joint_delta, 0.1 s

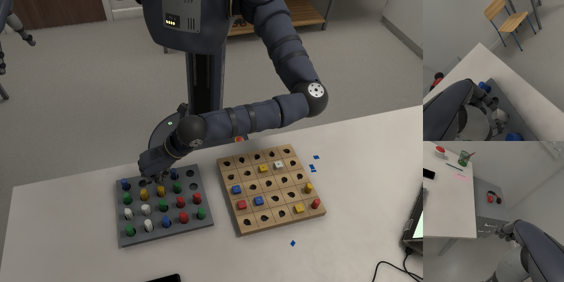R joints 89 67 -54 120 78 -97 47, 475 -294 1062, 0 0 -100, 100 0 0, 96, tips 15 -12 123, 21 106 124, 4 106 125, -13 107 122, -28 104 102. L joints 67 39 -76 97 81 -56 -15, 537 69 789, 0 0 -100, -38 93 0, 8, tips 15 -31 124, 15 -64 125, 6 -44 74, -10 -40 66, -22 -39 60. Torso joints 585. Camera 944 346 1526, -60 -18 -78, -30 96 1

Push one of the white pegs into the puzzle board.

L500499500499500500500495t500496500i501504500m500500500r500500500l500500499
